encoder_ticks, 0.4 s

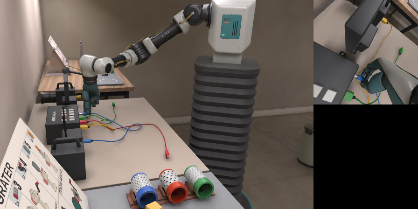R joints 9 52 76 46 -96 146, 360 -604 54, 45 17 -88, -80 -35 -48, 7, tips 14 35 125, 24 57 126, 6 57 125, -10 43 56, -22 42 51. Torso joints 417. Base. Camera 1476 -49 503, -93 -19 -32, -22 98 4
2145,2642,2912,2570,960,3707,7,14,35,125,24,57,126,6,57,125,-10,43,56,-22,42,51,417,0,0,2048

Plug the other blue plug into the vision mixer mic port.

2177,2630,2873,2548,960,3679,0,20,66,111,20,39,118,6,46,120,-10,42,57,-21,41,52,417,0,0,2048
